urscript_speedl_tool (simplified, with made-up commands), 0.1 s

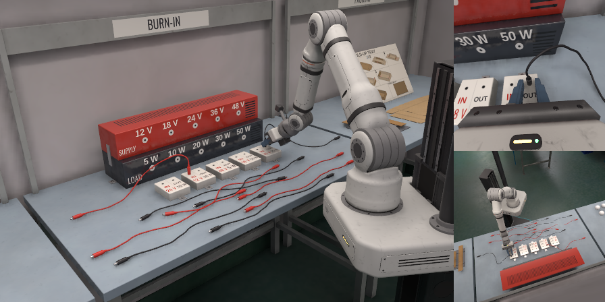R 138 658 1625, -49 64 60, 78 1 63, 23. Base. Camera 708, -1 39 92, 100 4 0

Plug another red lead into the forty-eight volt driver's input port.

speedl(in_tool([0.000, -0.003, -0.046, 0.00, 0.00, 0.00]), a=5)
rq_move(202)
set_base([0.000, 0.000, 0.00])
